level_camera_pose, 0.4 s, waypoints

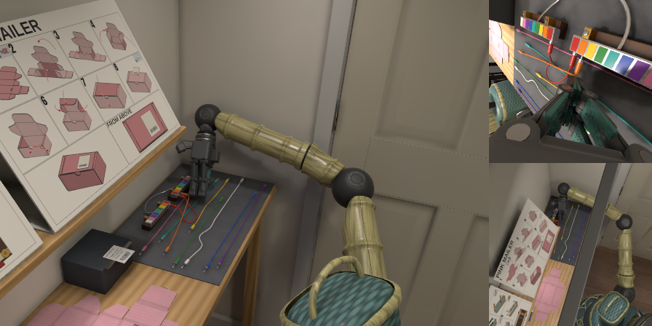R -98 726 1132, -8 76 -65, 23 65 73, 0. Base. Camera 763, 3 48 88, 100 -6 0
R476681533492576435523565573000 B500500500

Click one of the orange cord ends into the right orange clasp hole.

R475682533492576435523565573000
